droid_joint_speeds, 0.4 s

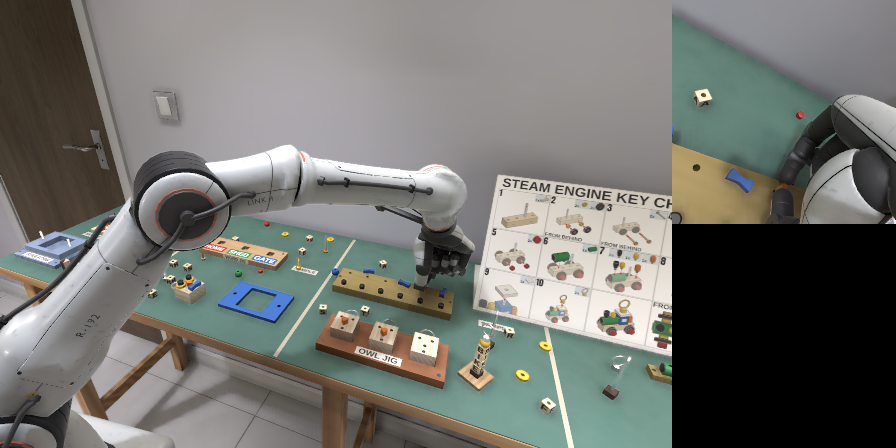R joints 50 37 66 1 61 -53, 578 -515 29, -13 5 -99, 92 -36 -14, 0, tips 25 52 154, 26 81 156, 9 64 90, -14 60 80, -31 60 72. Torso joints 364. Camera -124 -455 530, 87 19 -45, 23 -97 2

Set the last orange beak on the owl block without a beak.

[0.09, 0.00, -0.18, 0.04, 0.41, -0.62, 1.00, 0.000, 0.000, 0.000, 0.000, 0.000, 0.000, 0.000, 0.001, -0.003, -0.001, 0.004, -0.002, 0.000, 0.000, 0.000, 0.000]
